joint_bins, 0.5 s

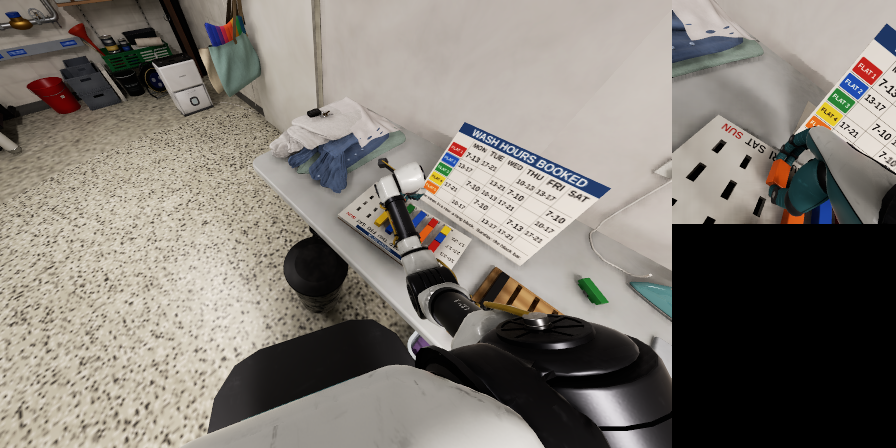R joints 26 17 76 -10 -76 59, 548 -434 792, 6 8 -99, 49 -87 -4, 31, tips 15 23 124, 23 69 125, 7 69 125, -10 42 56, -22 42 51. Torso joints 328. Base. Head -17 52. Camera 86 -26 1419, 55 -18 -81, -30 -95 1

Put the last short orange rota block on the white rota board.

133 118 113 105 131 127 43 128 128 128 129 128 128 128 128 128 128 128 128 128 128 128 128 128 128 128 128 128
